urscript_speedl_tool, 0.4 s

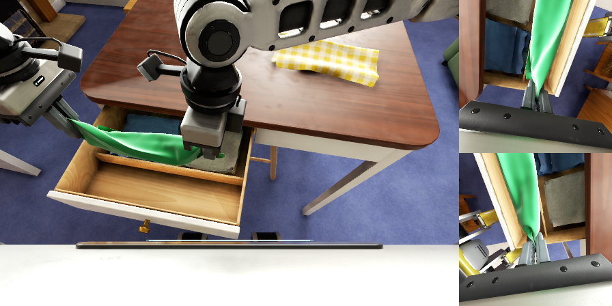R -33 317 175, -8 99 -8, 17 9 98, 5. L -281 315 217, 5 99 -10, -17 -9 -98, 5. Base. Head 0 62. Camera 1180, 0 88 47, 100 0 0

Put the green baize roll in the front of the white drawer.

speedl(in_tool([-0.002, -0.068, 0.080, 0.10, 0.00, 0.01]), a=5) # right
rq_move(241) # right
speedl(in_tool([-0.010, 0.070, 0.079, -0.11, 0.00, -0.01]), a=5) # left
rq_move(241) # left
set_base([0.000, 0.000, 0.000])
set_head([0.00, 0.00])
